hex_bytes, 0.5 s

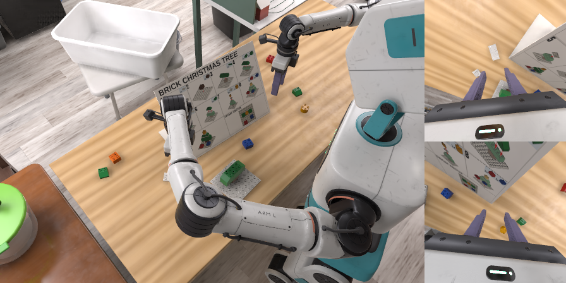R 247 865 865, -1 100 0, 45 0 89, 54. L -96 867 534, 0 100 0, 21 0 98, 54. Base. Camera 1001, 0 82 58, 100 0 0

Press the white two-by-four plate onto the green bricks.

63AC1894680B7FBC67946A2080EBAA8097EF66293B800800800
